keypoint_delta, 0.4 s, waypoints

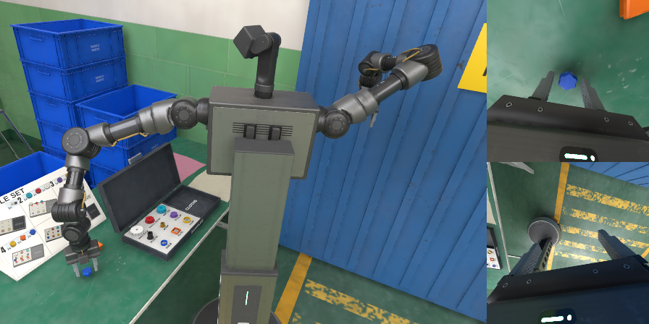R 577 545 1387, 0 100 0, 100 0 2, 110. L -516 1015 863, 0 100 0, 87 -1 50, 52. Base. Camera 1845, 4 50 87, 100 -8 0

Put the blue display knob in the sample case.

R500500500 L500503500464500479534499519 B500500500
